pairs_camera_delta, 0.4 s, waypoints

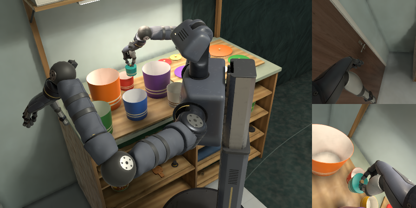R -142 -222 1777, 6 80 59, -85 -26 45, 3, tips 14 33 124, 16 58 125, 7 44 65, -10 43 57, -21 41 52. L -353 57 1059, 6 80 59, 98 5 -17, 96, tips 15 12 123, 21 -106 124, 4 -106 125, -13 -107 122, -28 -104 102. Base. Camera 1056, -6 -80 -59

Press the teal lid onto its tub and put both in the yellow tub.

R: position x=+100 y=-45 z=+115 rotation rx=+1.8 ry=+21.7 rz=+15.9 grip=-3 thumb thumb_x=+1 thumb_y=+7 thumb_z=-2 index index_x=+1 index_y=-7 index_z=-2 middle middle_x=+0 middle_y=+0 middle_z=+0 ring ring_x=+0 ring_y=-1 ring_z=+0 little little_x=+1 little_y=-1 little_z=+1 | L: position x=+0 y=+0 z=+0
